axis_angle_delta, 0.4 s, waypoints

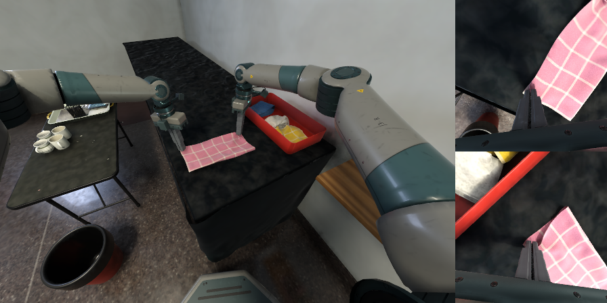R 741 -124 25, -13 7 -99, -88 46 15, 2. L 660 140 24, -7 -13 -99, -47 -87 15, 2. Base. Head -6 46. Camera 137 -8 523, 69 -7 -72, -10 -100 0

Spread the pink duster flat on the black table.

right position: 0.5 -0.3 -0.2; rotation: -0.47 -0.88 0.00 6.7; gripper: 2.4
left position: 0.3 0.5 -0.2; rotation: 0.92 -0.40 0.00 4.0; gripper: 2.4
base: 0.0 0.0 0.0
